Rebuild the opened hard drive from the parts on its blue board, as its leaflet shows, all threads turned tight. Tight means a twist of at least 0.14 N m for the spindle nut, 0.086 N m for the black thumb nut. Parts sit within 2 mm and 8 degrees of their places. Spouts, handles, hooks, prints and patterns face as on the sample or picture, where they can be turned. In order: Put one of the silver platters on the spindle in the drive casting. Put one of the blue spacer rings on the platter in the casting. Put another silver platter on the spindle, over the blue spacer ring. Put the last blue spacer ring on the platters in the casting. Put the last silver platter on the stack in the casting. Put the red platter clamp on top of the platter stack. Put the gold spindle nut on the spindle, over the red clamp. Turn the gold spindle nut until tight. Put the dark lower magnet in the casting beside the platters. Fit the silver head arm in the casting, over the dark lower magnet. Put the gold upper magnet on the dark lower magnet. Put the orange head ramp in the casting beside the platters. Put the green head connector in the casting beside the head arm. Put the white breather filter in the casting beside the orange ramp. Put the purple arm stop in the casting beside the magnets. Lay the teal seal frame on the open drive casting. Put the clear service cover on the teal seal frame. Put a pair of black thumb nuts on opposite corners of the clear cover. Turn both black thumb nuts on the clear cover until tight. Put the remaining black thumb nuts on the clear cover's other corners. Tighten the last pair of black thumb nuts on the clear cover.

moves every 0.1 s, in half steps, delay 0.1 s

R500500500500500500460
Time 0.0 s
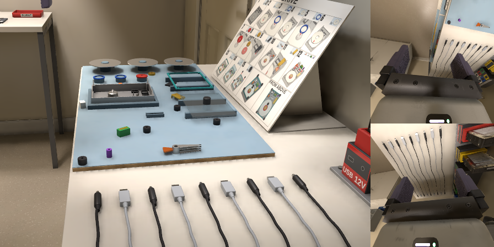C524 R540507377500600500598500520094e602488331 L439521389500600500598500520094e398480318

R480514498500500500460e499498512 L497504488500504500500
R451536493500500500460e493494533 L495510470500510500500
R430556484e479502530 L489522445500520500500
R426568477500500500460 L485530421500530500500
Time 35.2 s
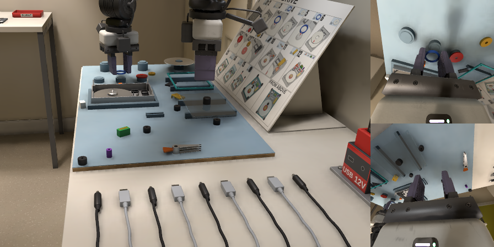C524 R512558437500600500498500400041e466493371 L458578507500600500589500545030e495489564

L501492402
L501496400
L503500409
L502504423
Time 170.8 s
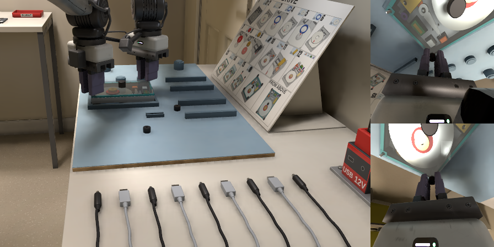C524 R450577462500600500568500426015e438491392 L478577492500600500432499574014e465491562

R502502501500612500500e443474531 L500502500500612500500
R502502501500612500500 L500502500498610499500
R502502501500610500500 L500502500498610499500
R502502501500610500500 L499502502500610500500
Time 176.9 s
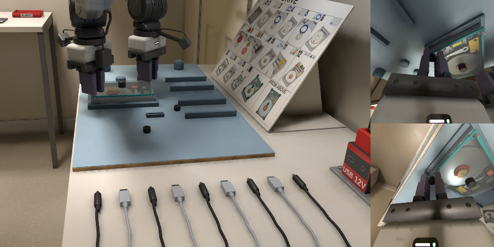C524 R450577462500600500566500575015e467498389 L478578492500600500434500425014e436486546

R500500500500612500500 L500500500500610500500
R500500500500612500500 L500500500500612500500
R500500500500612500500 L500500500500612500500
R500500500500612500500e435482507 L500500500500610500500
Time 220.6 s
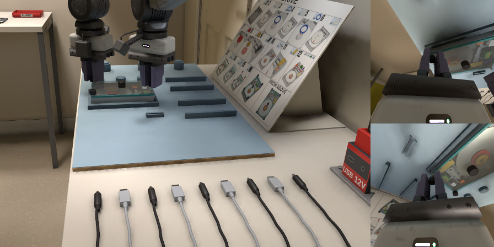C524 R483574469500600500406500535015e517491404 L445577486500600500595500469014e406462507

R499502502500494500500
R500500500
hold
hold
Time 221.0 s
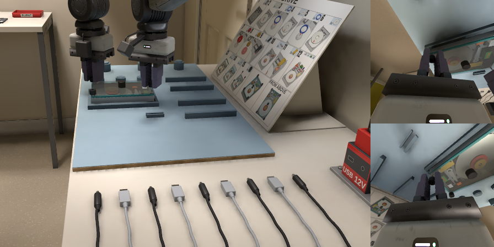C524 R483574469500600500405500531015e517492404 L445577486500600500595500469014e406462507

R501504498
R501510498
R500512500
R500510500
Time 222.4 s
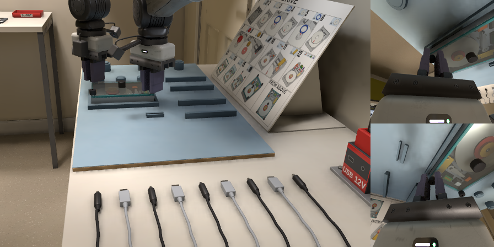C524 R483577469500600500432500573015e507495400 L445577486500600500569500428014e407467519

R500502500500608500500 L503504497500606500500e537538584
R500502500500610500500 L501502496500608500500
R500502500500610500500 L501502496500608500500
R500502500500608500500 L499502496500606500500
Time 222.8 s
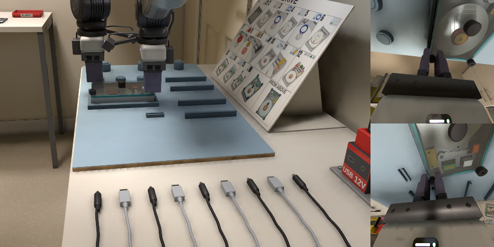C524 R484577469500600500505500600015e492498395 L446577485500600500498500400014e416474535

R500502500500608500500 L499502496500606500500
R500502500500608500500 L499502498500606500500e560534552
R500502500500610500500 L497502497500606500500
R500502500500610500500 L496502499500606500500
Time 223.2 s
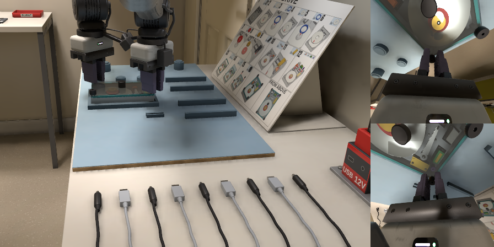C524 R483577469500600500575500567015e477500394 L446577484500600500429500430014e427481546

R500502500500610500500 L496502499500608500500
R500502500500608500500 L496502499500606500500
R500502500500608500500 L496502501500606500500
R500502500500608500500 L496502501500606500500
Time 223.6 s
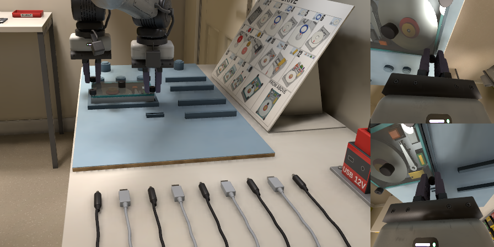C524 R483577469500600500600500493015e461499398 L445577484500600500400500501014e439486552

R500502500500610500500 L497502503500606500500e568524517
R500502500500610500500 L497502503498606499500
R502502501500610500500 L497502503498606499500
R500502500500600500500 L497502503500598500500
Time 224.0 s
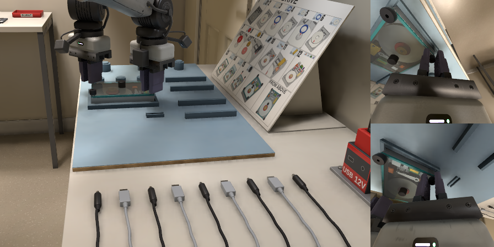C524 R483577469500600500565500424015e447495405 L444577484500600500429500571014e453491555

R500502500500564500500 L499502504500562500500
R500502500500526500500 L499502502500524500500
hold
hold
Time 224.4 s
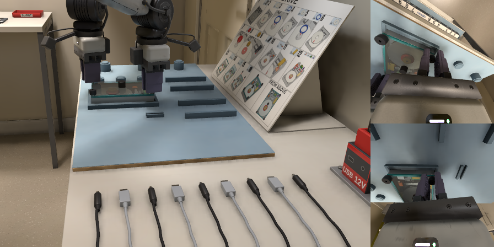C524 R483578469500600500540500409015e442493409 L444577484500600500452500588014e458492555

R500502500500500500510 L499502502500500500510
R500502500500500500507 L499502502500500500507
hold
hold
R502500499500492500500 L501500498500492500500
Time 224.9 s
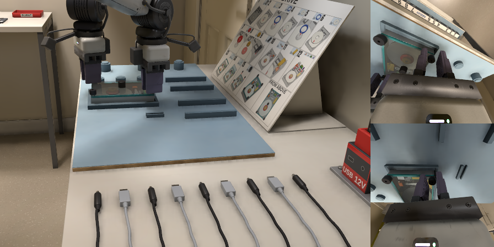C524 R483578469500600500540500409022e442493409 L444578485500600500452500588024e458492555

R502498501500454500500e531512474 L502500499500452500500
R502500501500414500500 L503500497500410500500
R501500498500394500500 L503500497500392500500
R498500499500390500500 L502500499500388500500
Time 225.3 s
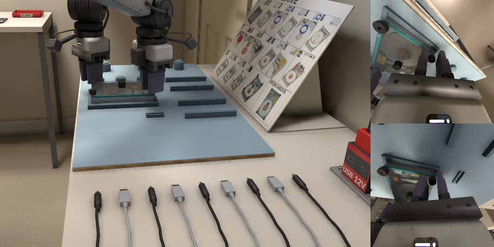C524 R484578469501600500575500433022e451497402 L444578484499600500419500559021e448489554

R500500500500390500500 L502500501500386500500
R502500501499390502500 L504498501501388498500e438478483
R501500498499390502500 L504498501501388498500
R500500500502390501500 L504500501500388500500
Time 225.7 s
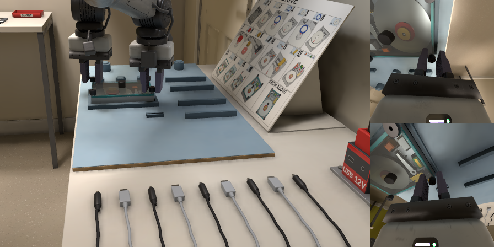C524 R483578469500600500600500509022e466499396 L445578484500600500402500480021e435484551

R498500499502390501500 L500500500500388500500
R500500500500390500500 L502500501500388500500
R502500501500390500500 L501500502500388500500e443468453
R502500501500390500500 L501500502500386500500
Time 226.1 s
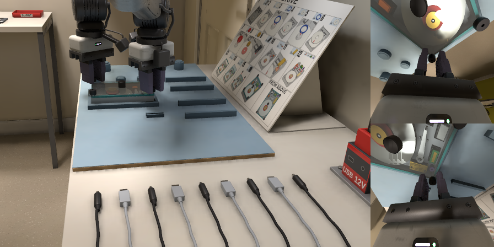C524 R483578469501600500561500579022e482499394 L445578485500600500450499414021e421478542

R500500500500390500500 L499500502502388501500
R500500500500390500500 L498500501502388501500e450466432
R500500500500390500500 L498498501501388498500
R501498502500390500500 L500498500501388498500
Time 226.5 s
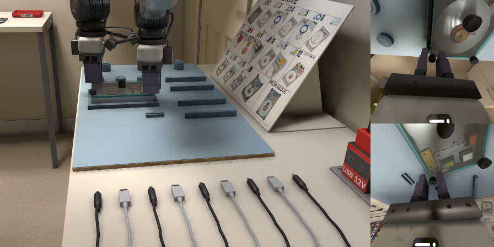C524 R483578469501600500484500599022e497498396 L445578485499600500531500405021e411470527

R499498502499390502500 L498500499500388500500
R500500500499390502500 L500500500500388500500e482468409
R500500500500392500500 L500500500502388501500e490474424
R500500500500392500500 L498500499502388501500e496486457
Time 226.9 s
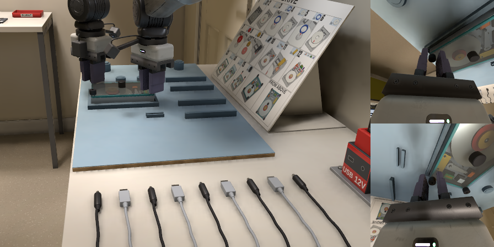C524 R483577469500600500417500555022e512494403 L445577485500600500591500460021e406463509

R500500500500390500500 L499500498500388500500e500494485
R501498502500398500500 L500498500500396500500e500494487
R502498501500436500500 L502500501500434500500e500496487
R501500498499476502500e518492518 L501500498
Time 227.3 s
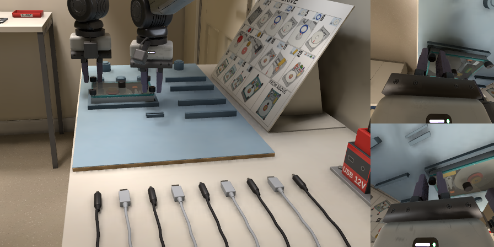C524 R484577469501600501401501483022e522489411 L445577485500600500594501535021e406462505

hold
L500500500500500500500
R498500499500502500479 L500500500500500500478
R498500499
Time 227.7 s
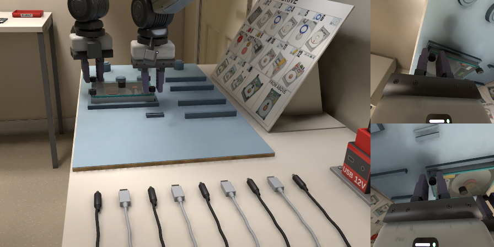C524 R484577469500600500402500479022e523488412 L445577485500600500592500539021e406462505

hold
hold
hold
hold
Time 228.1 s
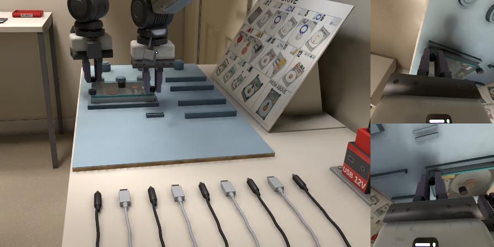C524 R483577469500600500402500479015e523488412 L445577485499600500592501539014e406462505

R499500502500508500500 L502500501501508498500
R499500502500544500500 L502500501501546498500e502514542
R499500502500586500500 L502500501500588500500
R498500501500608500500 L502500501500610500500e516534597
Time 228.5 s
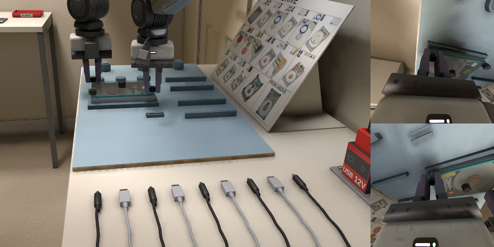C524 R484577469500600500401500511015e519491408 L445577485500600500600500507014e406465513

R500500500500612500500 L500500500500614500500
R500500500500610500500 L500500500498614499500
R500500500500612500500 L500500500498614499500e545536587
R500500500500612500500 L500500500498614499500
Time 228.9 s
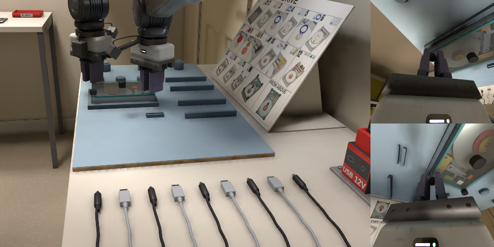C524 R483577469500600500440500580015e505496399 L445577485500600500572500431014e413472532

R500500500500612500500 L499500502500614500500
R501500498500610500500 L500500500500614500500e558536564
R501500498500610500500 L499500502498612499500
R501500498500610500500 L499500502500612500500
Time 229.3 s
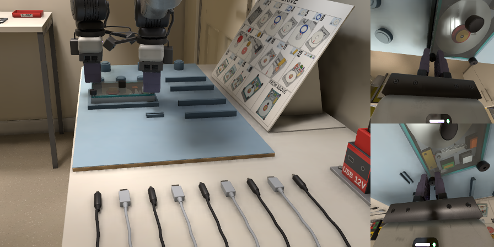C524 R483577469500600500518500598015e490499395 L445577485500600500496500400014e425480545

R500500500500610500500 L498500499500612500500
R502500501500610500500 L498500499500612500500e569530536
R501500498500610500500 L498500499500612500500
R501500498500610500500 L499500502500612500500
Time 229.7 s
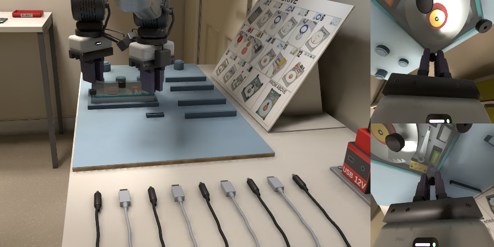C524 R483577469500600500584500554015e473500395 L445577485500600500423500436014e439486553

R501500498500610500500 L499500502500612500500
R501500498500610500500 L499500502500614500500
R501500498500610500500 L498500499500614500500e571522507
R501500498500610500500 L498500499500612500500
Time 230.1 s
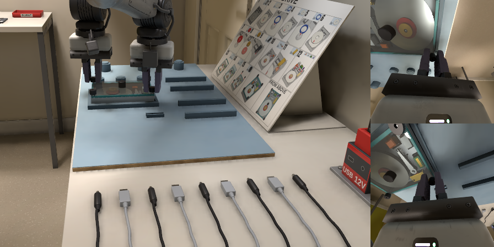C524 R484577469500600500597500475015e458498399 L445577485500600500401500514014e454491556

R499500498500610500500 L498500499500612500500
R499500498500610500500 L498500499500612500500
R499500498500602500500 L498500499500604500500
R499500498500564500500 L498500501500566500500e545508491
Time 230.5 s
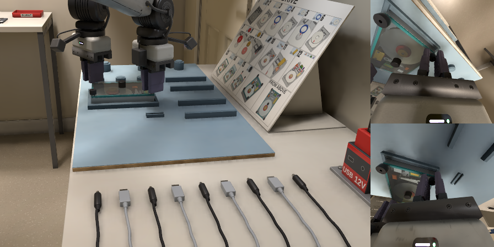C524 R484578469500600500550500413015e444494408 L445577485500600500442500582014e467494554

R498500499500524500500 L499500502500524500500
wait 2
R498500499500498500510 L498500501500498500510
R498500499500498500507 L498500501500498500507
hold
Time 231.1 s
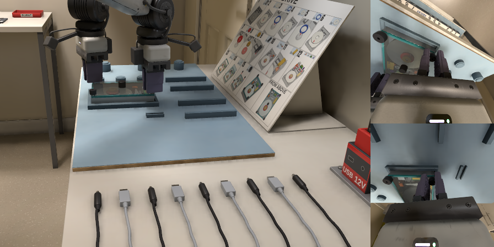C524 R484578469501600500540500408015e442493410 L445577485500600500452500588014e470495554

hold
hold
L503500497
R501498502500492500500 L503500497500492500500
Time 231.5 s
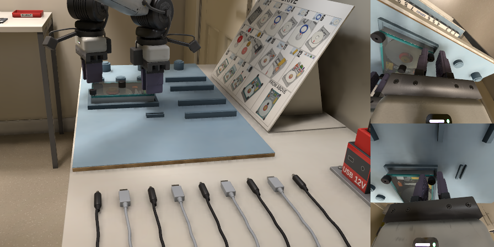C524 R483578469500600500540500408022e442493409 L444577486500600500452500588021e470494554

R499498502500454500500e531512474 L501500496500454500500
R500500500500412500500 L499500498500412500500
R501502498500394500500 L500500500500390500500
R500500500499390502500 L499500502500386500500
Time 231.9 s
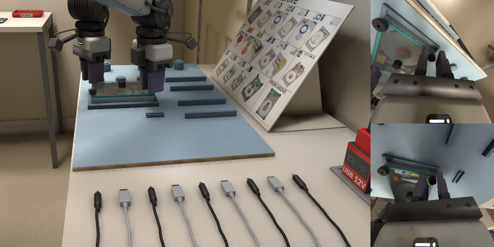C524 R483577469501600500575499434022e451497402 L445578485500600500419500559021e460492555

R499500502499390502500 L499500502500388500500
R500500500502390501500 L501500498500388500500e437482495
R501500498502390501500 L501500498501388498500
R501500498500390500500 L501498498501388498500
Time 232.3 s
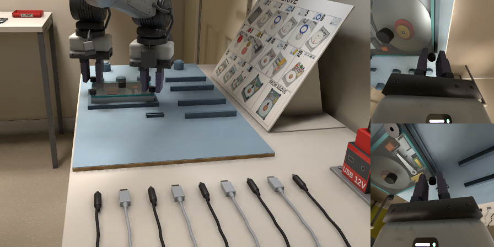C524 R483577469500600500600500509022e466499396 L445578485500600500402499479021e446488554

R499500502500390500500 L500498500500388500500
R499500502500390500500 L500500500500386500500e438476477
R502500499500390500500 L500500500500386500500
R501500498500390500500 L501500498500388500500
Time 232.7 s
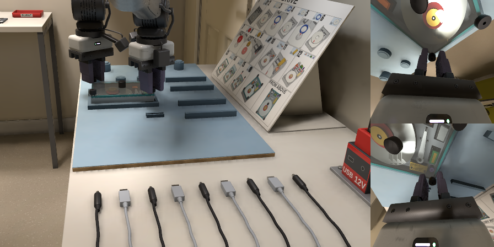C524 R483577469501600500561499579022e482499394 L445578485500600500450500413021e432483550

R498500499499390502500 L500500500500388500500
R499500502499390502500 L500500500500388500500e441470453
R501500502500390500500 L500500500502388501500
R502500501500390500500 L500500500502388499500
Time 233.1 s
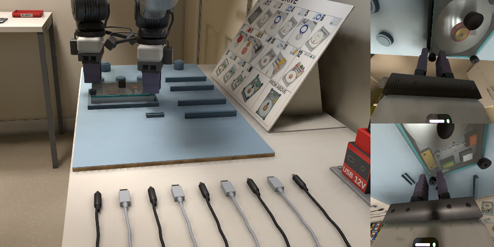C524 R483578469500600500484500599022e497498396 L445578485499600500531500405021e419476539

R501500498500390500500 L498498499501388498500e450464432
R500500500500390500500 L500498500500388500500
R499498502499390502500 L504500501500388500500
R500498500499390502500 L501500498500388500500e471466412
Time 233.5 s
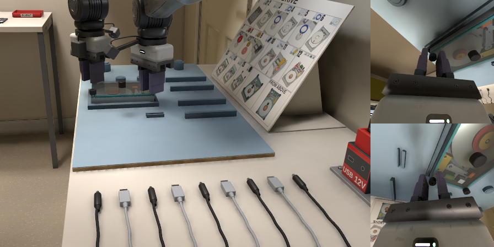C524 R483578469501600500417501556022e512494403 L445577485499600500591500459021e409468523

R500500500500390500500 L499500498500388500500
R499500502500398500500 L500500500502396499500e488470410
R502500501500436500500 L500500500502434501500
L500500500
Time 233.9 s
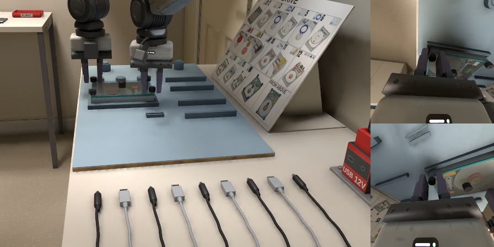C524 R483578469501600500401501483022e522489412 L445578485500600500594500535021e406463506

R500500500499498502500
hold
L500500500501500498500
hold
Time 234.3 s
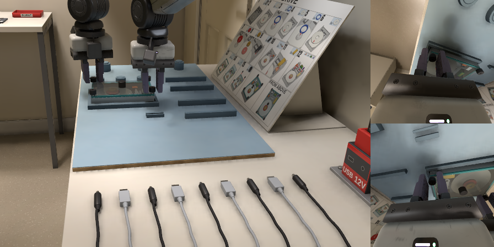C524 R484578469500600500402500479022e523488412 L445578485500600500592500539021e406462506

hold
R498500499500500500478 L500500500500500500478
hold
hold
hold
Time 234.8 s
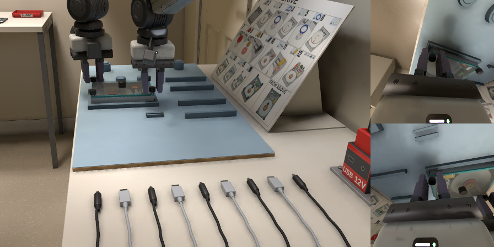C524 R483578469500600500402500479022e523489412 L445578485500600500592500539021e406462506

hold
hold
R500500500500508500500 L500500500499508502500
R500500500500546500500 L501500498500548500500
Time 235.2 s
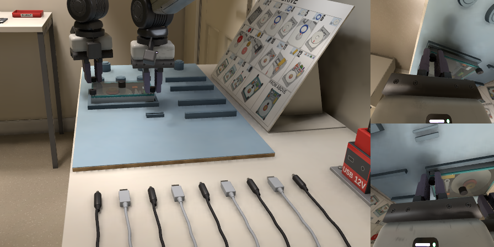C524 R483578469500600500402500480015e522489411 L445578485500600500592500539015e406463506

R499500502500586500500 L501500498500588500500e508524578
R499500502500606500500 L500500500500608500500
R500500500500610500500 L502500501500614500500
R500500500500612500500 L500500500500614500500e537536591
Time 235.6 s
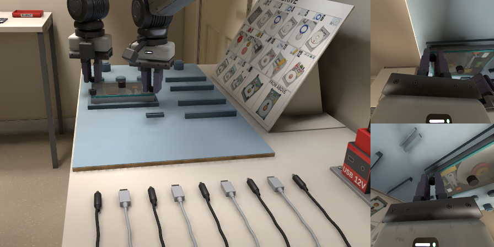C524 R484578469500600500409500541015e512494402 L445578485500600500597500476015e409469523

R500500500500610500500 L500500500500612500500
R500500500500610500500 L500500500500612500500
R500500500500610500500 L500500500499612502500e554536569
R500500500500610500500 L499500502499612502500
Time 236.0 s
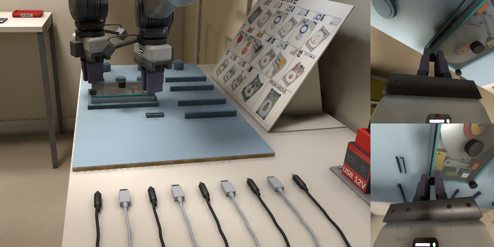C524 R483578469500600500468500595015e497498396 L445578485500600500547500412015e419476540

R500500500500610500500 L499500502500612500500
R500500500500610500500 L498500499500612500500
R500500500500610500500 L498500499500612500500e567530541
R500500500500610500500 L498500499500612500500
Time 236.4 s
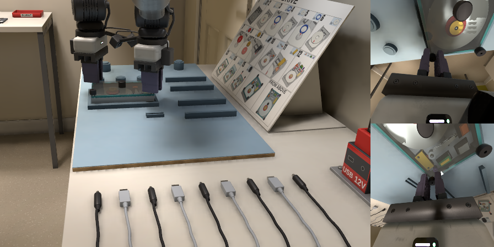C524 R483578469500600500547500588015e481499394 L445578485500600500466500406015e432483550

R500500500500610500500 L499500502499614502500
R500500500500610500500 L499500502499612502500
R500500500500610500500 L500500500500612500500
R500500500500610500500 L500500500500612500500e571524513
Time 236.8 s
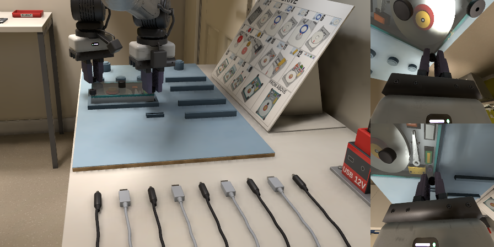C524 R483578469500600500597500526015e465499396 L445578485500600500407500463015e446488554

R500500500500610500500 L500500500500612500500
R500500500500610500500e437488529 L500500500500612500500
R500500500500610500500 L500500500500614500500
R500500500500610500500 L500500500500612500500
